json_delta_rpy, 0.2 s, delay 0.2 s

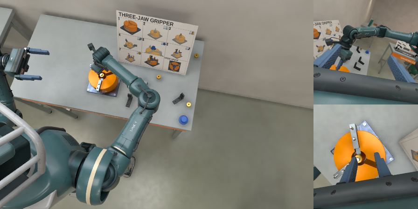R 530 11 125, 11 29 -95, 91 -40 -1, 40. L 393 161 362, 18 -98 -7, -98 -18 11, 110. Base. Camera 150 -385 1079, 25 7 -97, 23 -97 -1

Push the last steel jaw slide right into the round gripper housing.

{"right": {"position": {"x": 2.0, "y": -44.3, "z": -5.0}, "rotation": {"roll": 0.0, "pitch": -0.1, "yaw": 2.9}}}
